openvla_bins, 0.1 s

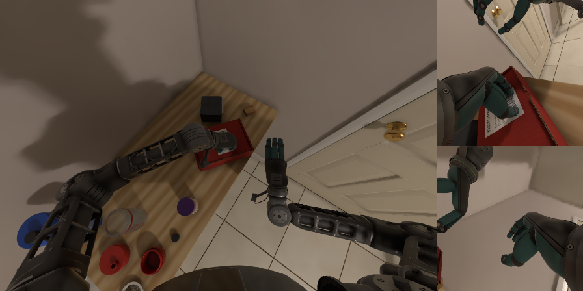R 190 2 524, 19 -81 56, -31 -59 -75, 42, tips 14 18 124, 21 75 125, 4 75 125, -12 75 122. L 29 15 640, -2 28 96, -95 29 -11, 32, tips 18 -23 125, 22 -70 126, 4 -69 125, -13 -70 121. Base. Camera 1521, 0 -38 -93

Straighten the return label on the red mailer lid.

128 128 128 128 128 128 112 128 128 128 128 128 128 128 128 128 128 128 128 126 126 124 128 128 128 86 127 128 128 128 128 128 128 128 128 128 128 128 128 128 128
